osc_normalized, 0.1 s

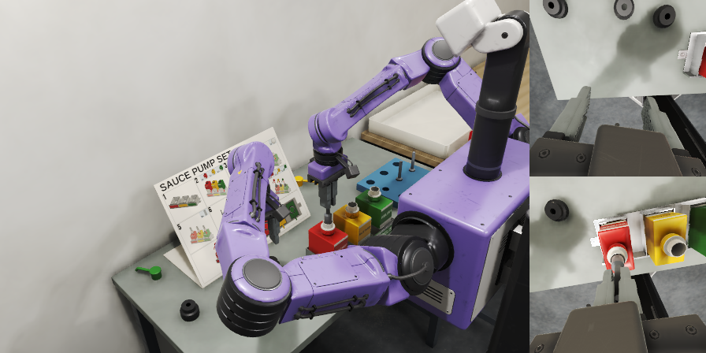R 387 51 202, 0 0 -100, -2 -100 0, 9. L 387 290 219, 0 0 -100, -26 -97 0, 68. Base. Camera -245 817 925, 63 -56 -54, -69 -72 -7

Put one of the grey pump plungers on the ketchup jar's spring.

[0.003, 0.000, -0.042, 0.000, 0.000, 0.000, 0.87, 0.000, 0.000, 0.000, 0.000, 0.000, 0.000, -0.44, 0.000, 0.000, 0.000]
